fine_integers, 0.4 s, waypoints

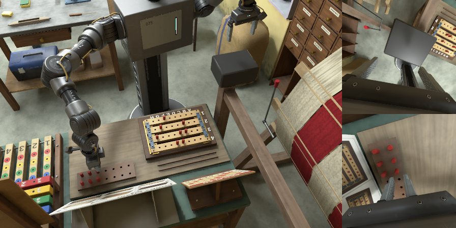R 573 -500 76, 0 1 -100, -98 18 0, 25. L 409 263 395, 0 0 -100, -2 -100 0, 110. Base. Camera 1230 -436 1129, -58 25 -78, 42 91 -2
57262,-49998,7610,-20067,24125,105,2479,40906,26326,39494,31408,-263,13,11000,0,0,0

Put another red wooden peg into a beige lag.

57318,-51304,6924,-20096,24173,7,2478,40897,26387,39480,31406,-263,9,11000,-6,0,-4
